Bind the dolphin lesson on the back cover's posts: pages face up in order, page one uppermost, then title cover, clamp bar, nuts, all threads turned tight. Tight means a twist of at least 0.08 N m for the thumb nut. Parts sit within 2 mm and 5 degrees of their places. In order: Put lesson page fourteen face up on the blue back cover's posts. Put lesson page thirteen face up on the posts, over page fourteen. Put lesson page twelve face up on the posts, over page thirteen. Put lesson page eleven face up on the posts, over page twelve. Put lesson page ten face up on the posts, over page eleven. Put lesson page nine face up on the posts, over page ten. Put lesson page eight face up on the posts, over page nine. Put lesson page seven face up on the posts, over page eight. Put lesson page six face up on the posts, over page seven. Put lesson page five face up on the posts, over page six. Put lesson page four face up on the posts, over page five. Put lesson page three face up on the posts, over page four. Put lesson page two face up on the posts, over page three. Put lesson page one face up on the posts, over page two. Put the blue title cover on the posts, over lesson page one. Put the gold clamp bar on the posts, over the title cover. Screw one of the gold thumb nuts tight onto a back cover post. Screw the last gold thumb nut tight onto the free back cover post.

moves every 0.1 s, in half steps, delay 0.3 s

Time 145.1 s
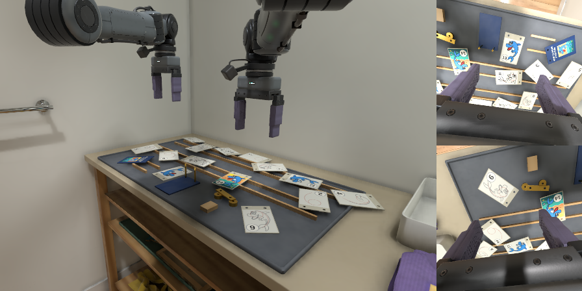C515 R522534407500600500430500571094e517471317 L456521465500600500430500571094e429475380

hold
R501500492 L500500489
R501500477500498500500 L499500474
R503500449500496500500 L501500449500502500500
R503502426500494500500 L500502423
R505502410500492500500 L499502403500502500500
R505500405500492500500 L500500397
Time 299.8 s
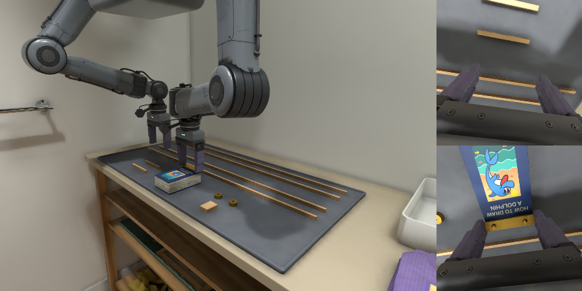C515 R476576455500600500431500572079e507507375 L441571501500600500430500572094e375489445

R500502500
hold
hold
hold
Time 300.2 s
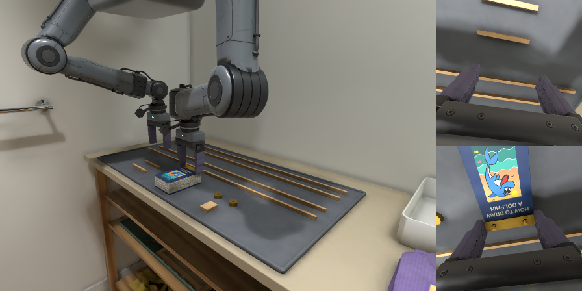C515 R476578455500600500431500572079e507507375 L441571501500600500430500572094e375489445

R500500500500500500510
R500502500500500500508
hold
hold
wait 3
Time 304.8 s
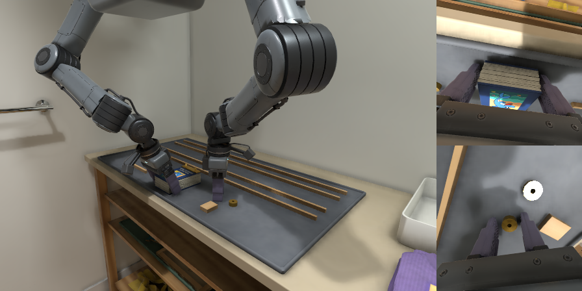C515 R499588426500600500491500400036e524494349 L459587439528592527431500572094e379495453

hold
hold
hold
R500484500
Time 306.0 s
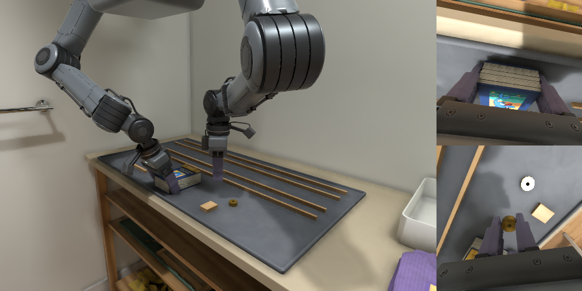C515 R498571428500600500512500401024e518494346 L459587439528592527431500572084e379495453

R475500531500404500500
R477502532500404500500
R477504532500404500500
R475506531500406500500e488518547
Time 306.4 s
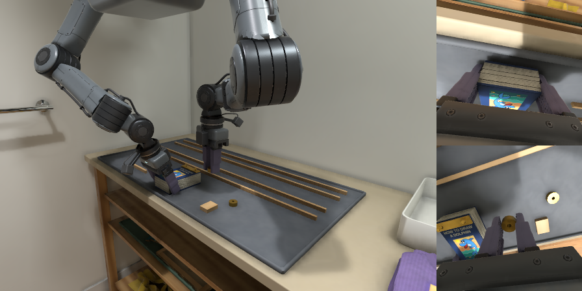C515 R492570436500600500582500443024e515500357 L459587439528592527431500572084e379495453

R478508530500406500500e489512539
R476508529499406502500e491510533
R480506529500412500500e495508535
R483502521500434500500e495508528
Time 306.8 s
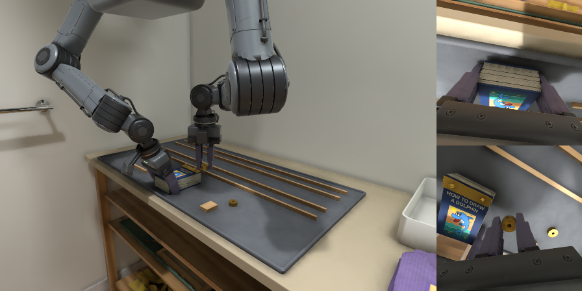C515 R487571442500600500600500504024e512505367 L459587439528592527431500572084e379495453

R490500513500458500500e495504517
R495500507500480500500e497502507
R499500502500494500500
hold
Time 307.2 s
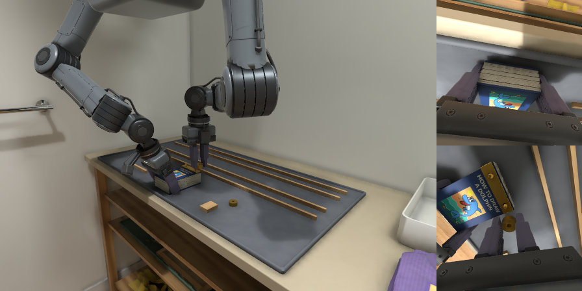C515 R483572448500600500579500561024e511506373 L459587439528592527431500572084e379495453

hold
R493502508
R488502515
R489502517
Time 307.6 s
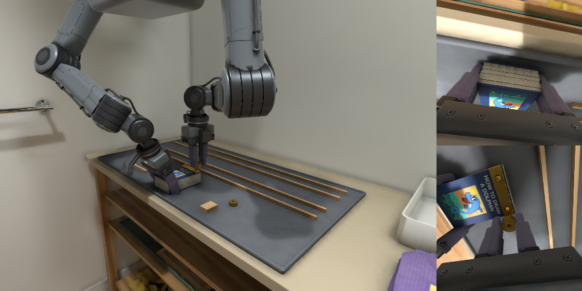C515 R483572448500600500577500563024e511506374 L459587439528592527431500572084e379495453

R490504513
R495506507
R499508502
R500508500
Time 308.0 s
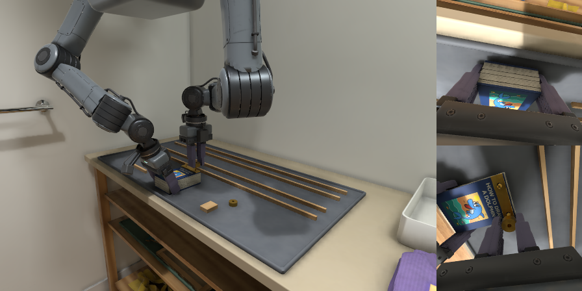C515 R481573451500600500578500563024e511507377 L459587439528592527431500572084e379495453

R500508500
R500508500
R502506501500508500500
R500504500500548500500
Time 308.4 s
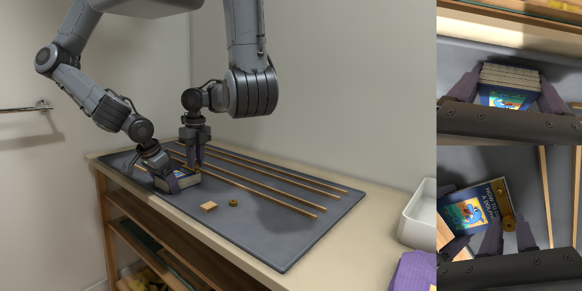C515 R480574451500600500578500563024e514507379 L459587439528592527431500572084e379495453

R499502502500590500500
R500502500500610500500
R500502500500614500500
R500502500500614500500
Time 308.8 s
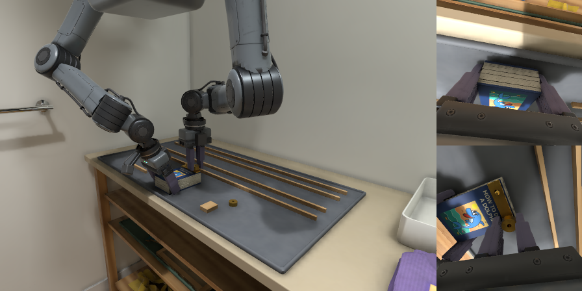C515 R480575451500600500591500542024e514506377 L459587439528592527431500572084e379495453

R500502500500614500500
R500502500500614500500
R500502500500614500500
R498502499500614500500
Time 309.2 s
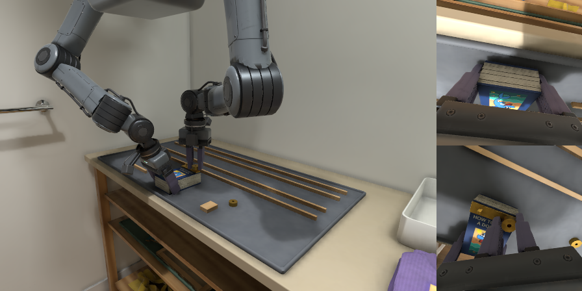C515 R480575451500600500585500448024e513505371 L459587439528592527431500572084e379495453

R497502501500614500500
R497502501500612500500
R497502501500614500500
R497502501500614500500
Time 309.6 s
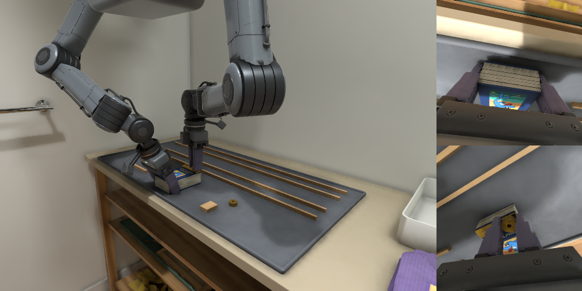C515 R481575451500600500526500403024e513505368 L459587439528592527431500572084e379495453

R497502501500614500500
R499502502502612501500
R499502502502612501500
R499502502500614500500e478506513
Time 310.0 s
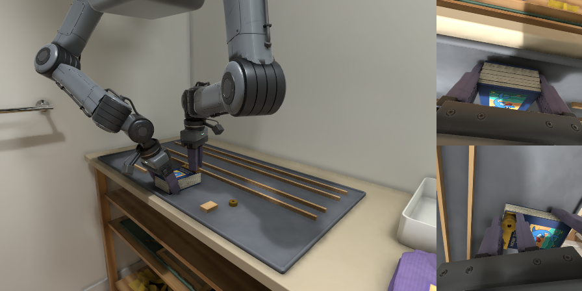C515 R480575451500600500435500424024e512505368 L459587439528592527431500572084e379495453

R499502502500614500500
R499502502500614500500
R499502502500614500500
R499502502502614501500
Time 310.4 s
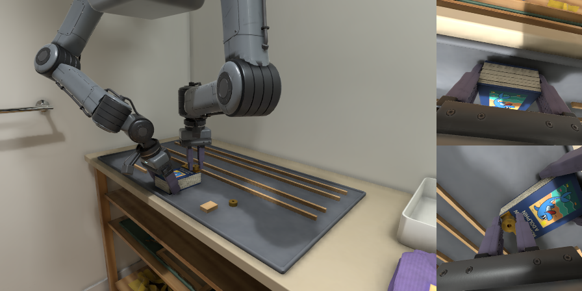C515 R480575451500600500400500500024e509506370 L459587439528592527431500572084e379495453

R499502502502614501500
R499502502500614500500e464504516
R499502502500614500500e479502509
R500502500500614500500e487500501
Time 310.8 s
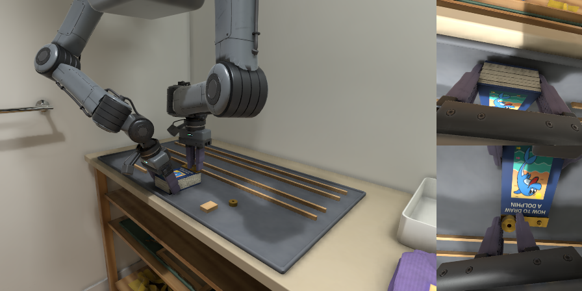C515 R480575451500600500428500569024e503507374 L459587439528592527431500572084e379495453

R500502500500614500500e492500499
R500502500500614500500e498500499
R500502500500614500500e494498500
R500502500500614500500e494498500
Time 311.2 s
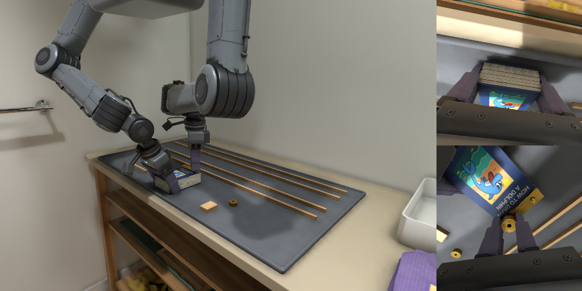C515 R480575451500600500506500600024e500507375 L459587439528592527431500572084e379495453

R500502500500614500500e499498497
R500502500500614500500e496500499
R500502500500606500500e496500500
R500502500500564500500
